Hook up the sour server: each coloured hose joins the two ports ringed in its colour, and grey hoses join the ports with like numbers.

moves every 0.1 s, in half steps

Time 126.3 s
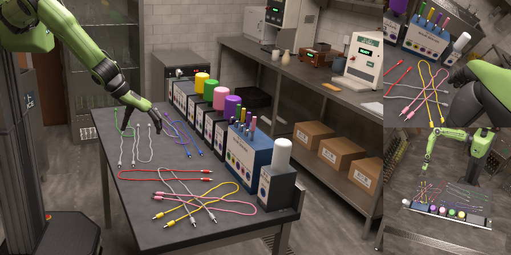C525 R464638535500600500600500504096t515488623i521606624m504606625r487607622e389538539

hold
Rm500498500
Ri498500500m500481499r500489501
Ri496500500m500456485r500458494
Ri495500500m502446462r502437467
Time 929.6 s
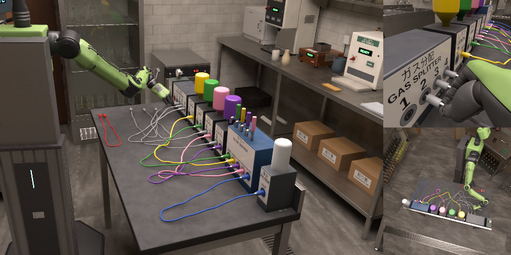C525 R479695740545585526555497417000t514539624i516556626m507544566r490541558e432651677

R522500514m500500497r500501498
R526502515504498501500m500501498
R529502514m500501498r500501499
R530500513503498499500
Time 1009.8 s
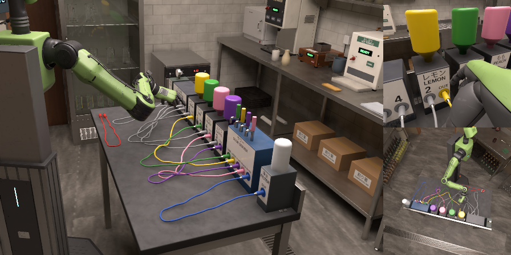C525 R484678695525580554595491470072t515488623i516606623m506544574r490540566e455647603

hold
hold
hold
hold
hold
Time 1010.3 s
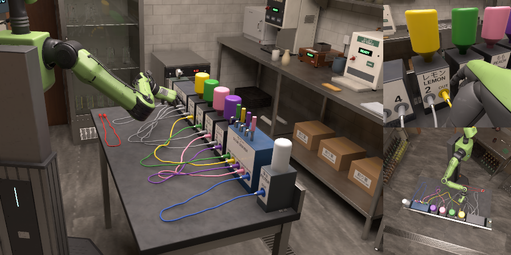C525 R484678695525580554595491470072t515488623i516606623m506544574r490540566e455647603

hold
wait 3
R496498507494492498500t499512502i499487502
R492496516488486497500t500517501i500481497
R489496524483480496500t500516496i500483494
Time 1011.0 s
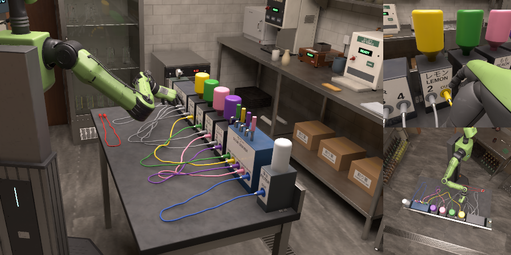C525 R483678696523583552596489475055t515498624i515593624m506544574r490540566e454648604

R486496529482476495500t500512490i501486484
R485494531480472494500t501512484i501489487
R485492531478472493500t501510487i501490491
R485494531478472493500t501512492i501490498
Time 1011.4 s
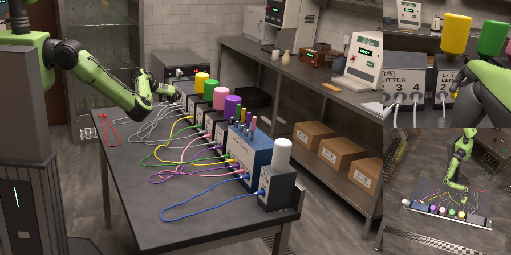C525 R480677702518589542598482497029t516515609i516575608m506544574r490540566e452652609

R483494532479472491500t500510497i501489500
R482494531481472492500t501512499i501495500
R485494531479472491500t501508500i501495500
R485494531479474491500
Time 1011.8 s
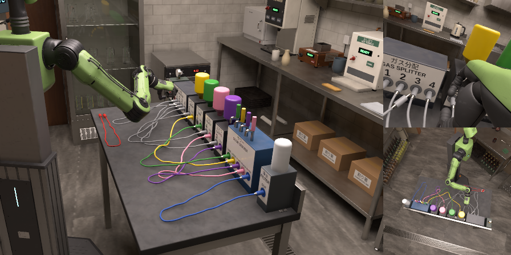C525 R476676709516594531595477521011t517528607i518566608m506544574r490540566e448655616

R485494533479474491500t500496500i500499500
R485496533479472491500t500498499i501495498m500500499r500500499
R487496534479472491500t500502500i500499500m500500501r500500501
R487494534479474491500m500500501
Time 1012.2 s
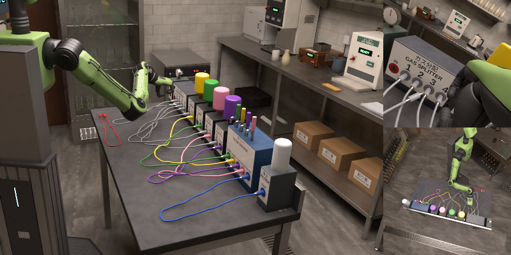C525 R474675716517597519587477543010t517528606i518562607m506544574r490540566e444657624

R488494533478474493500t500503499i500498499m499500500r499500500
R487496534478472490500t500501500i499500500m499500500r500500499
R488496536479472491500m500499500
R490496534479474491500m501500500
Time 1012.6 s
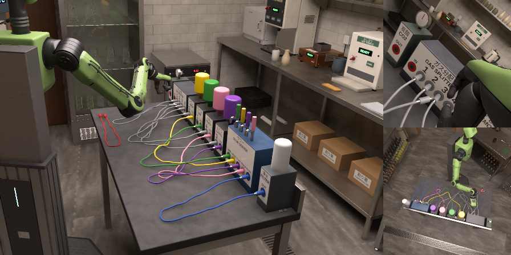C525 R471674723520598507575480564007t518531606i518562608m506543574r490540566e439658634

R488494533478472493500i500501500r500500501
R488496533478472493500
R486496532478472493500
R486498532481472492500
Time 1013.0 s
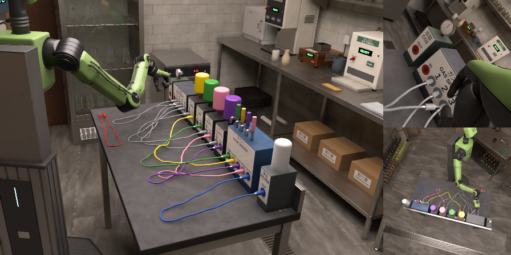C525 R469673730525597495559489580007t517531607i518563608m507543574r490540566e434656644

R485504531481472492500
R486524529483474496500
R489542524488480497500
R491550513491486499500
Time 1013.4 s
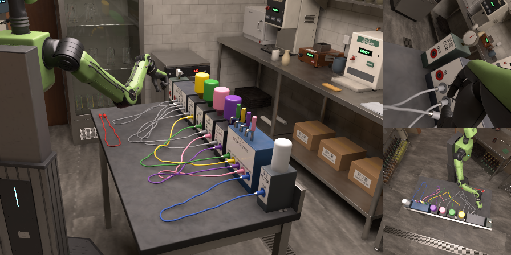C525 R466678736531594488542498591007t517531607i518563608m507544574r490540566e429655650

R495546504
R497528501500498500500
hold
hold
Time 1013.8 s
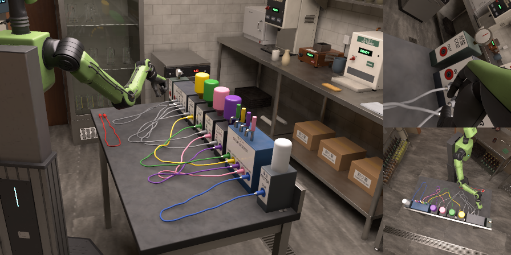C525 R466684736531594488539499592007t518531607i518563608m507544574r490540566e428656650

R494500487
R490502472498502499500
R488500463497502498500
R489498462
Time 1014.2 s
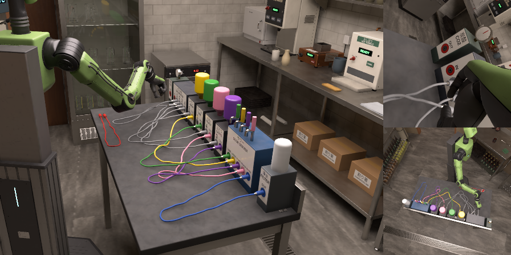C525 R464684731532594486540500592007t517531607i518563608m507544574r490540566e429659646

R488500468498502499500
R490500475498502499500
R494500487
R498500496
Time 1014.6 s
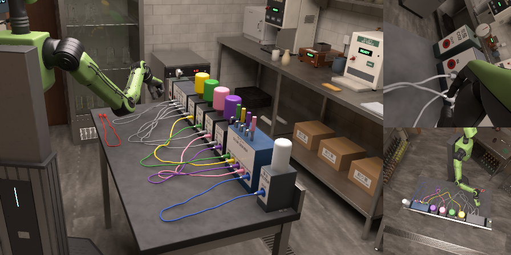C525 R462684726532593485541500591007t517531607i518563608m507544574r490540566e430661641

hold
hold
R506512513502500501500t500498500i500501500
R511526527502502504500
R512536532503504507500
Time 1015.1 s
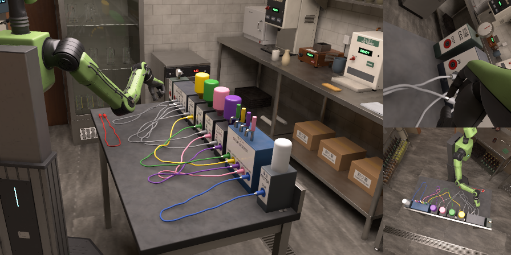C525 R463687728531594486541500591009t517530607i518564608m507544574r490540566e429660643

R510540533503504507500
R507540526504502505500
R506538521504500505500
R504536512
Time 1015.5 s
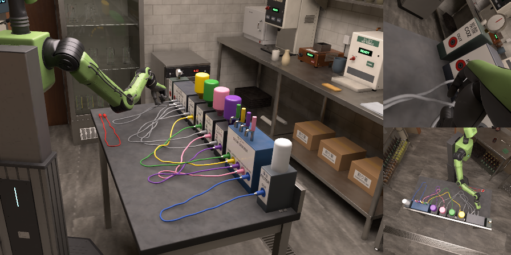C525 R465696734526596487543501590010t517529607i518564608m507544574r490540566e427659647

R503530507503500502500
R501524503
R499520502
R497512501499500502500
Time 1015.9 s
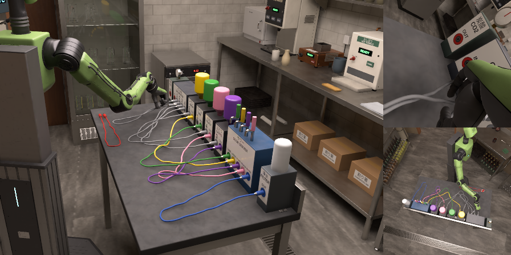C525 R466702735525596488543500590010t517529607i518564608m507544574r490540566e426659647

R498504499
hold
hold
R500500500
Rt500504500i500496500
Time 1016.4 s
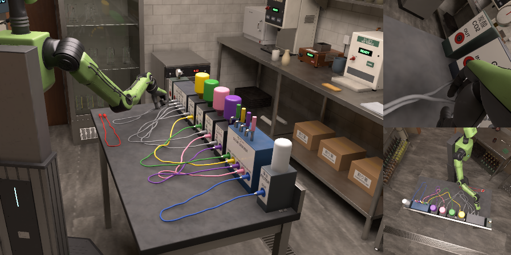C525 R465702735525596488543500590010t517529607i518565608m507544574r490540566e426659648

Rt500505500i500495500
Ri501495500
Ri501495500
Rt500502500i501495500
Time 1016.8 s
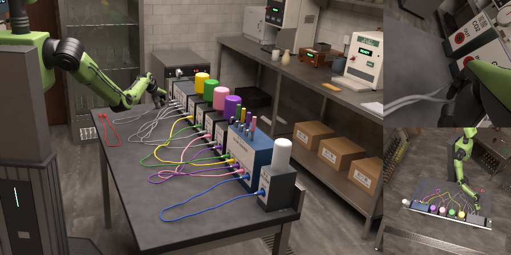C525 R465702735525596488543500590002t518534607i518559608m507544574r490540566e426659648

Ri500495500
Rt500502500i500495500
Rt500503500i501495500
Ri501494499
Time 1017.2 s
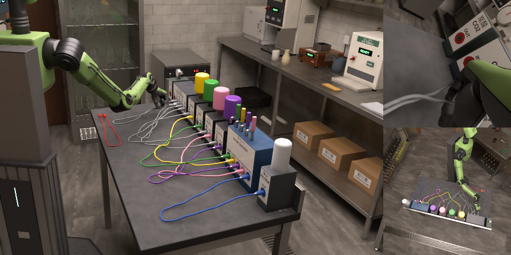C525 R465702735525596488543500590000t518535607i519555609m507544574r490540566e426659648

Rt500504499i501494498
Rt500502498i500497498
Rt500505497i501495497m499500499r500500498
Rt500506496i501494496m500500497r500500497
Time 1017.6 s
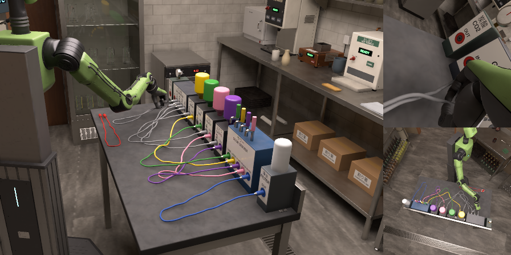C525 R465702735525596488543501590000t518535607i519553609m507544574r490540566e426659648

Rt500506497r500500497
Rm500500497r500500497
Rm500500497r500500497
Rm500500497r500500497
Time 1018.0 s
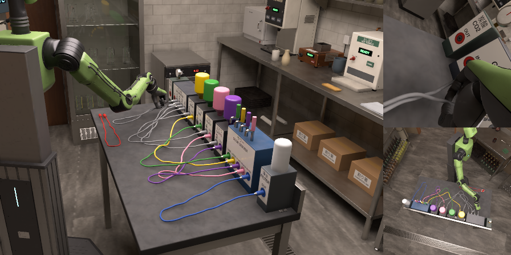C525 R465702735525596488543500590000t518536607i519553609m507544570r490540562e426659648

Rm500500497r500500497
Rm500500497
Rm500500497r500501498
R500494500
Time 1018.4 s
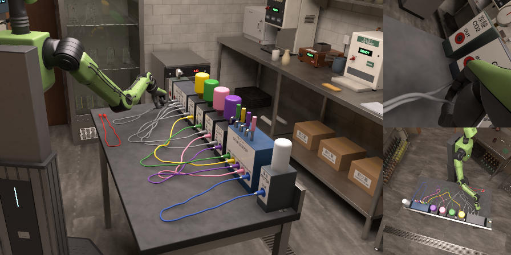C525 R465702735525596488543500590000t518536607i519553609m507544566r490540559e426659648

R500488500m500501498r500501499
R500480500501500498500r500501499
R500472500r500501499
R500466500
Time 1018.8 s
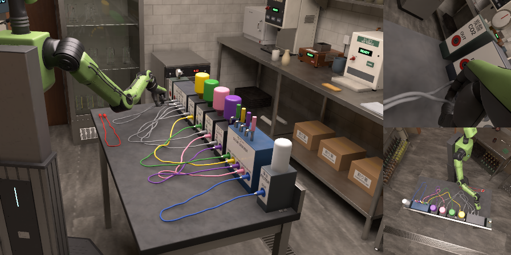C525 R465698735525596488543500590000t518536607i519553609m507545564r490542557e426659648

R499464502498502499500
R500476500
hold
hold
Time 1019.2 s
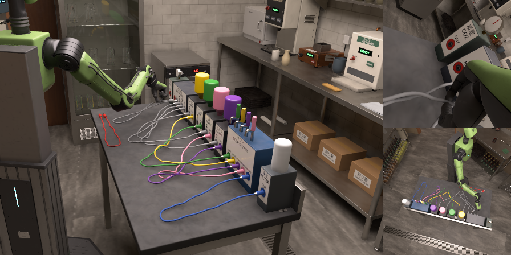C525 R465693735526596487544500590000t518536607i519553609m507545564r490542557e427658649

hold
R491494511502498501500
R478490522503496502500
R469488532504494505500
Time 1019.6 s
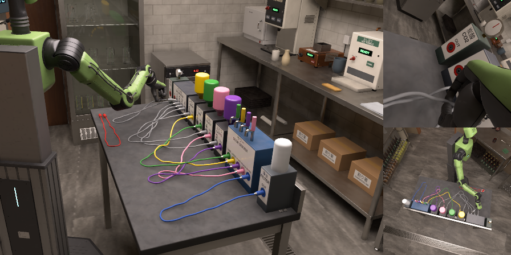C525 R463692738525596489542500591000t518536607i519553609m507545564r490542557e426658650

R464490541504494505500
R461496544502490504500
R460506543502486504500
R461514541502484501500
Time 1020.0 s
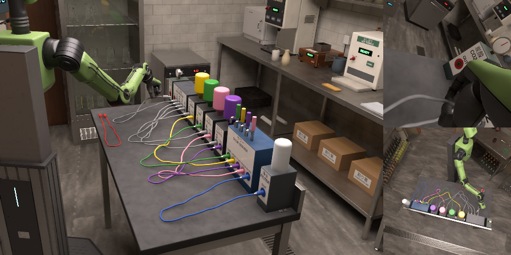C525 R455692747522597492535499593000t518536607i519553609m507545564r490542557e421655657

R460524538500482500500
R463534533500482500500
R468542527501484498500
R478548519501488498500
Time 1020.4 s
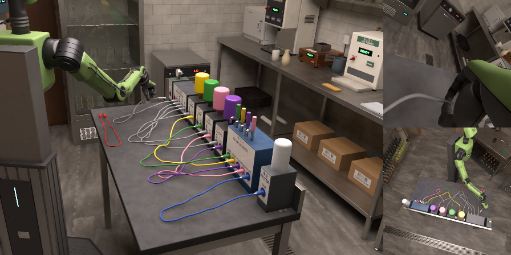C525 R448699755524597495523499597000t518536607i519553609m507545564r490542557e415654662

R485554512500490500500
R489550505500494500500
R493542503500496500500
R497532501
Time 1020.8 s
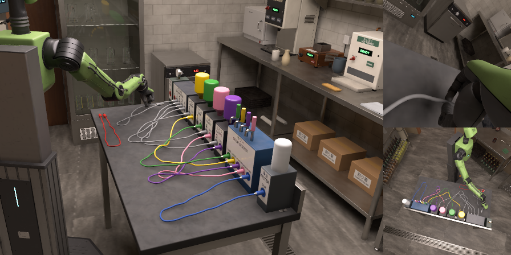C525 R445710756524597496518499598000t518536607i519553609m507545564r490542557e413653664

R498524499
hold
hold
R500500500
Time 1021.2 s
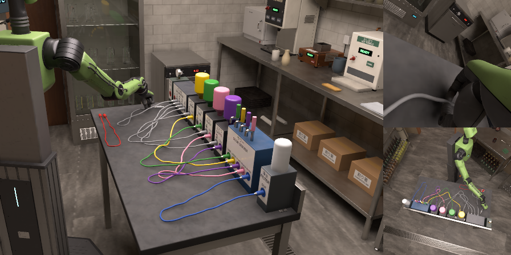C525 R445713756524597496517499598000t518536607i519553609m507545564r490542557e413652664

hold
hold
hold
Rt500503498i501497498m500500501r500500501
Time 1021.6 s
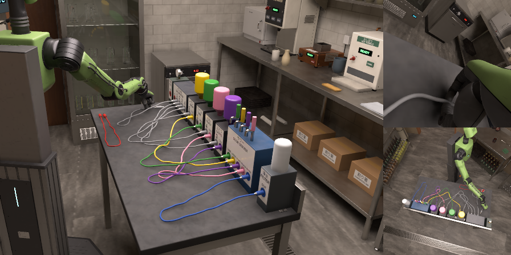C525 R445713756524597496517499598000t518536607i519553609m507545564r490542557e413652664

Rt499494502i499508500m500501503r500499504
Rt497485501i497520500m500499507r500499505
Rt497482500i497522499m499500506r500499506
Rt498487499i498516499m499500505r500499505
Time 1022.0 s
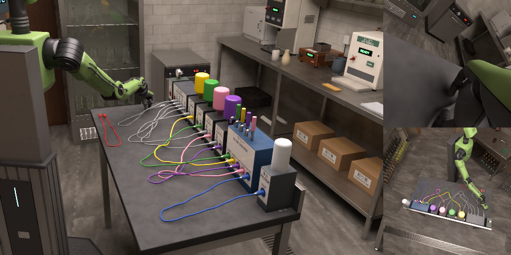C525 R445713756524597496517499598020t516523608i517571609m506544570r490541562e413652664

Rt500494499m500499504r500499504
hold
hold
hold
hold
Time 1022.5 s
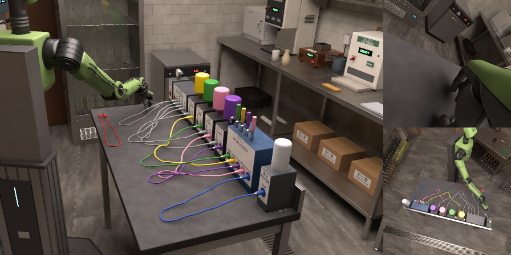C525 R445713756524597496517499598029t516517607i516578608m506543574r490540566e413652664

R499482502
R499462502
R499448502
R497442501498500499500
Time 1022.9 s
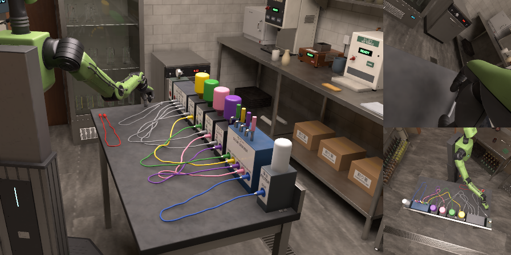C525 R445704757525597496518499598029t516517607i516578608m506543574r490540566e413653663

R496440499498500499500
R497444498
R498454496
R498464496500500500500
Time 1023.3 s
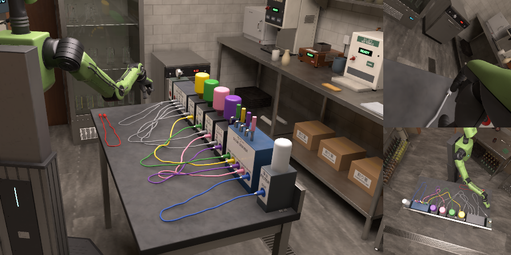C525 R444693756525597496518500598029t516517607i516578608m506543574r490540566e414653663

R497482498
hold
R500500500
hold
R500494500500500500500t501505500i501496500
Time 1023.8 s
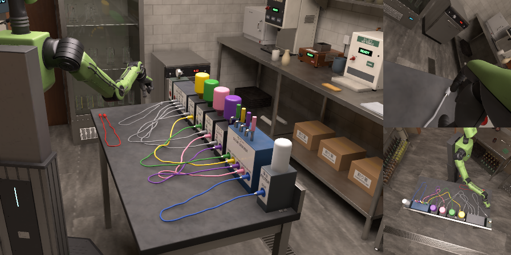C525 R444692756525597495518500598029t516517607i516578608m506543574r490540566e414653663

R502474501500502500500t501506500i501495500
R506454499500504500500i501495500
R513442487501512503500i500495500
R523444472501520506500
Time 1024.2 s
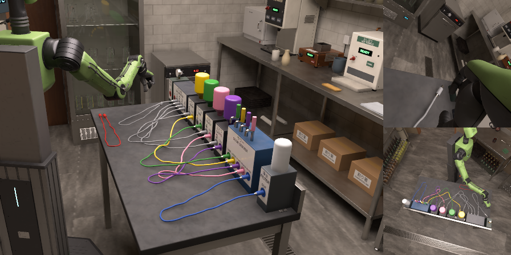C525 R446681754524597494525500597019t517523607i517571608m506543574r490540566e416652663

R532468463500528507500i500498500
R536494457501530510500t499497499i500499499
R536508457501532510500t500501499i501496499m500500498r500500498
R538510458502532508500t500500499i500499500m500501500r500500499
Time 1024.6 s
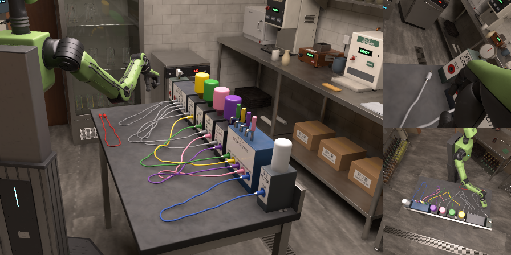C525 R453680745515598491546501589018t516523606i517568607m506543573r490540565e421653659

R539512456502532508500t500503499i500498499m500500499r500500499
R536510457500532507500t500501500i499502500m500500501r500500501
R535510458501532506500i500502501
R533508462502530504500
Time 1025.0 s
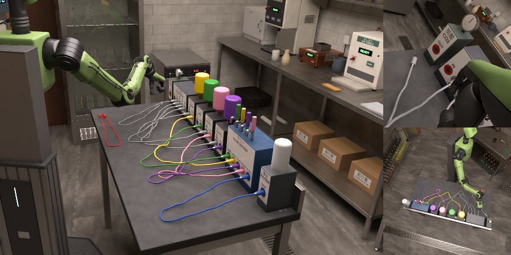C525 R461683735508599489566503575017t516524606i517569608m506543574r490540566e427655653

R529508464502526504500
R524504471501522503500
R513502484501512503500
R503500495500504500500
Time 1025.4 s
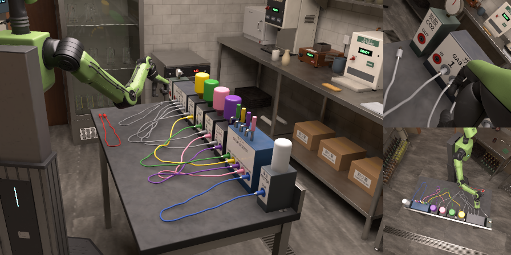C525 R465683731504599490575503566017t516524606i517569608m506543574r490540566e430655649

hold
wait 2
Rt501499503i499504505
Rt502490513i498515514
Rt501476518i498527516
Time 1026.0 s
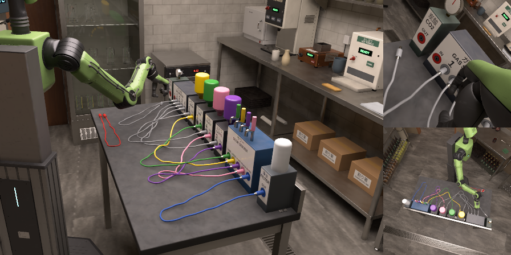C525 R465683730505599490575503566023t518521611i516576616m506543574r490540566e430655649

R500500500t499471513i499529508
Rt500476504
Rt498488499
Rt498495499i500502500
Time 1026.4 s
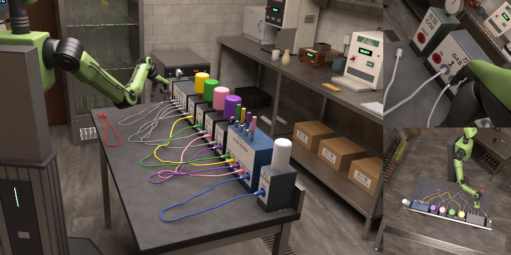C525 R465683730505599490575503566068t517490624i515604624m506543574r490540566e430655649

Rt498497499
hold
hold
Rt499508501i500493501
Rt499512501i500489501
